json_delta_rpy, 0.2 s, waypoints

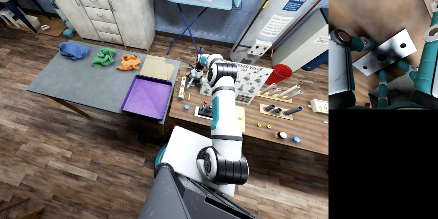R 719 207 808, 0 1 -100, 4 -100 -1, 61, tips 0 -39 140, 112 -36 130, 22 31 140, -24 31 140, -113 -37 129. Base. Camera -3 210 1674, 37 15 -92, 38 -93 0

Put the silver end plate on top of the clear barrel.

{"arm": {"position": {"x": -0.9, "y": 0.2, "z": -6.3}, "rotation": {"roll": 0.4, "pitch": 0.1, "yaw": 0.1}, "grip": 0.35, "thumb": {"thumb_x": 0.0, "thumb_y": 5.0, "thumb_z": -5.0}, "index": {"index_x": 1.0, "index_y": 0.0, "index_z": -1.0}, "middle": {"middle_x": -2.0, "middle_y": -2.0, "middle_z": -3.0}, "ring": {"ring_x": 3.0, "ring_y": -2.0, "ring_z": -3.0}, "little": {"little_x": 0.1, "little_y": -0.3, "little_z": 0.4}}}
